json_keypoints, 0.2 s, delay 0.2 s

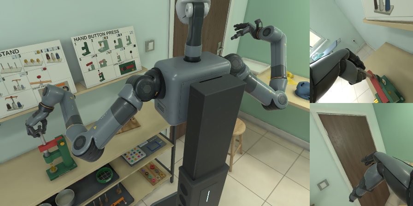R 318 -502 636, 78 46 -42, 59 -75 29, 96, tips 17 -13 122, 29 106 123, 6 107 125, -18 107 121. L 350 643 295, 0 0 -100, 12 -99 0, 7, tips 17 -35 123, 25 -59 125, 6 -58 124, -13 -40 64. Base. Camera -571 483 946, 75 -38 -54, -45 -89 -1
{"right": {"points": [223.5, -556.9, 686.8, 283.0, -458.4, 619.6, 352.0, -545.3, 653.3], "thumb": [16.8, -12.7, 121.9], "index": [29.1, 105.9, 123.5], "middle": [5.6, 107.0, 124.6], "ring": [-18.0, 106.8, 121.1]}, "left": {"points": [349.3, 643.1, 414.8, 351.4, 629.9, 294.7, 348.0, 656.8, 294.8], "thumb": [17.1, -35.0, 122.9], "index": [24.6, -59.1, 124.6], "middle": [5.6, -58.1, 123.8], "ring": [-13.2, -40.3, 63.6]}, "base": [0.0, 0.0, 0.000]}

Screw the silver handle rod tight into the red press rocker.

{"right": {"points": [221.0, -556.8, 687.4, 280.5, -458.3, 620.3, 349.5, -545.2, 654.1]}, "left": {"points": [348.3, 641.3, 415.8, 341.0, 634.1, 295.8, 354.8, 648.6, 295.8], "thumb": [18.1, -52.0, 117.0], "index": [23.6, -49.0, 120.6], "middle": [5.6, -51.0, 120.1], "ring": [-13.2, -40.4, 58.7]}, "base": [0.1, 0.0, 0.001]}
